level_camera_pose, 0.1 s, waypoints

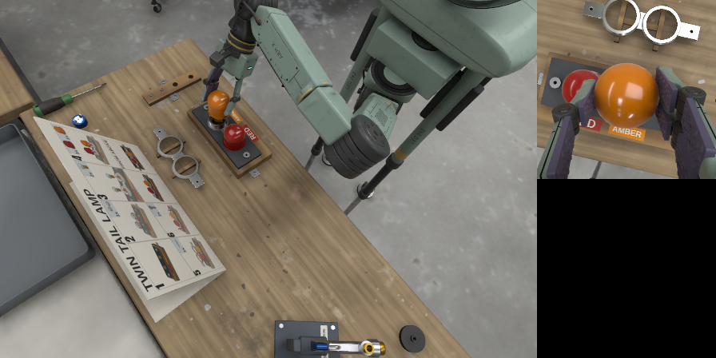R -43 700 532, -30 88 -36, -78 0 63, 54. Camera 1714, 10 90 42, 99 -11 0
R489675383470588464422500563054

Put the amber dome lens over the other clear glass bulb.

R488679386470587460420500559044
